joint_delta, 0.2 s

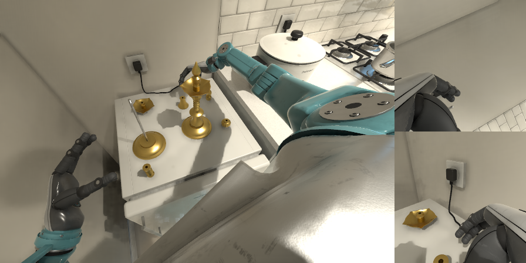R joints 52 46 -31 40 104 -64 -23, 580 -421 95, -3 63 -77, 100 4 0, 50, tips 15 14 124, 21 80 125, 4 79 125. L joints -5 20 -29 130 85 -14 35, 347 -6 278, 0 -94 35, -100 0 0, 96, tips 15 12 123, 21 -106 124, 4 -106 125. Torso joints 364. Base. Head -43 53. Camera 104 -50 561, 44 -40 -80, -68 -74 0

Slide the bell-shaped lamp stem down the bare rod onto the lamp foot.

R494493504485501504483501t500499500i500500500m500500500 L500500500500501500499500 B500500500 E500500
